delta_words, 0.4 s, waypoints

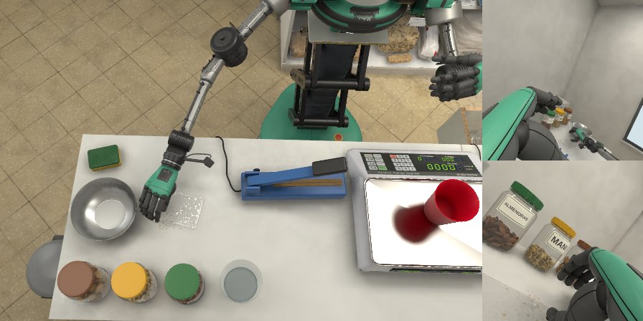R -218 1191 319, -24 74 -63, -26 -67 -69, 42, tips 15 19 124, 21 75 126, 4 75 125, -12 76 122, -28 78 109. L 472 806 562, -92 33 22, 35 40 85, 96, tips 15 12 123, 21 -106 124, 4 -106 125, -13 -107 122, -28 -104 102. Camera 1236, 2 93 38, 100 -2 0

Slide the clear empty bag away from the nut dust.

R down 17 open 1t500499500i500500500m500501500r500499500 L right 0
